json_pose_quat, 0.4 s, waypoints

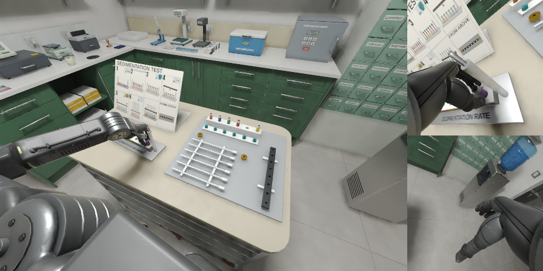R 416 -340 1116, 0 0 -100, 88 -48 0, 81, tips 13 -10 103, 18 89 104, 3 90 105, -11 90 102, -24 88 86. L 386 476 922, 3 0 -100, -92 -40 -3, 22, tips 12 -22 104, 20 -57 106, 6 -56 105, -9 -34 51, -19 -34 46. Base. Head 29 45. Camera 123 40 1396, 62 35 -70, 49 -87 0
{"right": {"position": [0.416, -0.340, 1.116], "rotation": [0.001, -0.860, -0.509, -0.001], "gripper": 0.081, "thumb": [0.013, -0.010, 0.103], "index": [0.018, 0.089, 0.104], "middle": [0.003, 0.090, 0.105], "ring": [-0.011, 0.090, 0.102], "little": [-0.024, 0.088, 0.086]}, "left": {"position": [0.386, 0.476, 0.922], "rotation": [0.009, -0.836, 0.549, -0.012], "gripper": 0.022, "thumb": [0.012, -0.022, 0.104], "index": [0.020, -0.057, 0.106], "middle": [0.006, -0.056, 0.105], "ring": [-0.009, -0.034, 0.051], "little": [-0.019, -0.034, 0.046]}, "base": [0.000, 0.000, 0.000], "head": [0.511, 0.780]}

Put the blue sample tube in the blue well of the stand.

{"left": {"position": [0.386, 0.477, 0.929], "middle": [0.005, -0.056, 0.105], "ring": [-0.009, -0.034, 0.054], "little": [-0.017, -0.032, 0.050]}, "head": [0.510, 0.780]}
